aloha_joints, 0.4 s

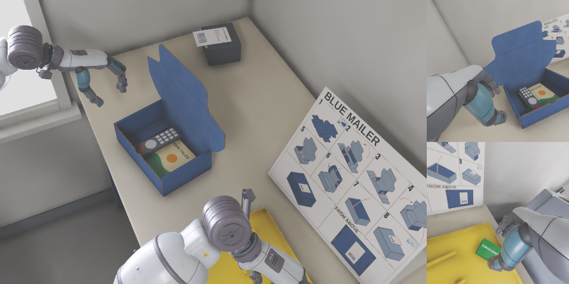R joints 29 14 8 99 -19 -97 50, 669 -477 87, 1 0 -100, 42 -91 0, 69, tips 21 13 153, 30 103 155, 6 103 155. L joints 24 37 -17 119 30 -66 35, 650 201 156, 19 -26 -95, -98 3 -20, 51, tips 22 -22 154, 30 -93 155, 6 -93 155. Torso joints 554. Base. Camera 290 -752 1141, 38 51 -77, 80 -60 0
[0.414, 0.643, -0.303, 2.078, 0.525, -1.150, 0.611, 0.43, 0.022, -0.022, 0.154, 0.030, -0.093, 0.155, 0.006, -0.093, 0.155, 0.510, 0.244, 0.134, 1.733, -0.334, -1.691, 0.865, 0.58, 0.021, 0.013, 0.153, 0.030, 0.103, 0.155, 0.006, 0.103, 0.155, 0.554, 0.000, 0.000, 0.000]

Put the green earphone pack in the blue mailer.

[0.414, 0.643, -0.303, 2.078, 0.525, -1.150, 0.611, 0.43, 0.022, -0.022, 0.154, 0.030, -0.094, 0.154, 0.006, -0.094, 0.155, 0.521, 0.239, 0.134, 1.717, -0.367, -1.712, 0.892, 0.58, 0.021, 0.013, 0.153, 0.030, 0.103, 0.155, 0.006, 0.103, 0.155, 0.554, 0.000, 0.000, 0.000]
